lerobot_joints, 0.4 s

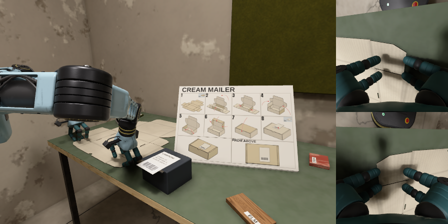R joints 94 64 -114 112 -80 58 126, 419 -202 6, -3 33 -94, -10 94 33, 40, tips 19 -28 112, 19 28 112, -19 28 112, -19 -28 113. L joints 98 57 -120 124 87 -50 -20, 383 132 5, 4 -32 -95, -9 94 -33, 39, tips 19 27 112, 19 -28 112, -19 -28 112, -19 28 112. Torso joints 613. Base. Camera 90 -825 374, 65 71 -26, 73 -69 -4
{"right_j1.pos": 93.6, "right_j2.pos": 63.6, "right_j3.pos": -113.6, "right_j4.pos": 112.0, "right_j5.pos": -80.5, "right_j6.pos": 57.9, "right_j7.pos": 126.0, "right_grip.pos": 36, "right_thumb_x.pos": 18.6, "right_thumb_y.pos": -28.4, "right_thumb_z.pos": 112.5, "right_index_x.pos": 18.6, "right_index_y.pos": 27.9, "right_index_z.pos": 112.1, "right_middle_x.pos": -18.6, "right_middle_y.pos": 27.9, "right_middle_z.pos": 112.1, "right_ring_x.pos": -18.6, "right_ring_y.pos": -28.5, "right_ring_z.pos": 112.6, "left_j1.pos": 97.8, "left_j2.pos": 57.1, "left_j3.pos": -120.0, "left_j4.pos": 123.7, "left_j5.pos": 86.9, "left_j6.pos": -49.9, "left_j7.pos": -20.5, "left_grip.pos": 35, "left_thumb_x.pos": 18.6, "left_thumb_y.pos": 27.5, "left_thumb_z.pos": 111.7, "left_index_x.pos": 18.6, "left_index_y.pos": -27.8, "left_index_z.pos": 112.0, "left_middle_x.pos": -18.6, "left_middle_y.pos": -27.8, "left_middle_z.pos": 112.0, "left_ring_x.pos": -18.6, "left_ring_y.pos": 27.6, "left_ring_z.pos": 111.8, "t1.pos": 613.3, "forward.pos": 0.0, "left.pos": 0.0, "turn_left.pos": 0.0}

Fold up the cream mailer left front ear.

{"right_j1.pos": 93.0, "right_j2.pos": 64.4, "right_j3.pos": -114.8, "right_j4.pos": 119.7, "right_j5.pos": -86.1, "right_j6.pos": 54.5, "right_j7.pos": 137.9, "right_grip.pos": 37, "right_thumb_x.pos": 18.6, "right_thumb_y.pos": -28.8, "right_thumb_z.pos": 113.1, "right_index_x.pos": 18.6, "right_index_y.pos": 28.3, "right_index_z.pos": 112.2, "right_middle_x.pos": -18.6, "right_middle_y.pos": 28.3, "right_middle_z.pos": 112.2, "right_ring_x.pos": -18.6, "right_ring_y.pos": -28.9, "right_ring_z.pos": 113.2, "left_j1.pos": 97.5, "left_j2.pos": 62.1, "left_j3.pos": -120.7, "left_j4.pos": 124.6, "left_j5.pos": 88.8, "left_j6.pos": -50.4, "left_j7.pos": -29.1, "left_grip.pos": 37, "left_thumb_x.pos": 18.6, "left_thumb_y.pos": 30.5, "left_thumb_z.pos": 113.7, "left_index_x.pos": 18.6, "left_index_y.pos": -28.5, "left_index_z.pos": 111.9, "left_middle_x.pos": -18.6, "left_middle_y.pos": -28.5, "left_middle_z.pos": 111.9, "left_ring_x.pos": -18.6, "left_ring_y.pos": 30.4, "left_ring_z.pos": 113.6, "t1.pos": 612.2, "forward.pos": -0.1, "left.pos": 0.2, "turn_left.pos": 0.0}
